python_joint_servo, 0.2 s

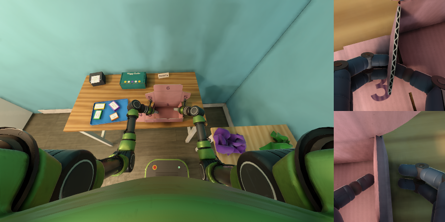R joints -3 -2 95 45 -62 68, 583 -127 26, 61 1 -79, 1 -100 0, 33, tips 0 -30 130, 12 21 131, -12 19 131. L joints 0 5 87 47 -84 58, 569 119 8, 45 -16 -88, -34 -94 0, 0, tips 0 7 128, 12 -8 130, -12 -8 129. Torso joints 640. Base. Head 0 61. Camera 97 0 848, 49 0 -87, 0 -100 0
right.servo_j([-0.058, -0.035, 1.652, 0.777, -1.085, 1.188])
right.gripper.move(0.033)
right.move_thumb(0.000, -0.030, 0.130)
right.move_index(0.012, 0.021, 0.131)
right.move_middle(-0.012, 0.019, 0.131)
left.servo_j([0.002, 0.082, 1.522, 0.823, -1.466, 1.010])
left.gripper.move(0.000)
left.move_thumb(0.000, 0.007, 0.128)
left.move_index(0.012, -0.008, 0.130)
left.move_middle(-0.012, -0.008, 0.129)
torso.move(0.640)
base.move(0.000, 0.000, 0.000)
head.move(0.000, 1.060)

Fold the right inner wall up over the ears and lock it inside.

right.servo_j([-0.067, -0.032, 1.645, 0.779, -1.075, 1.180])
right.gripper.move(0.028)
right.move_thumb(0.000, -0.029, 0.130)
right.move_index(0.012, 0.016, 0.131)
right.move_middle(-0.012, 0.014, 0.131)
left.servo_j([0.004, 0.084, 1.501, 0.830, -1.461, 1.001])
left.move_thumb(0.000, -0.001, 0.123)
left.move_index(0.012, 0.000, 0.125)
left.move_middle(-0.012, -0.001, 0.127)
head.move(-0.003, 1.060)
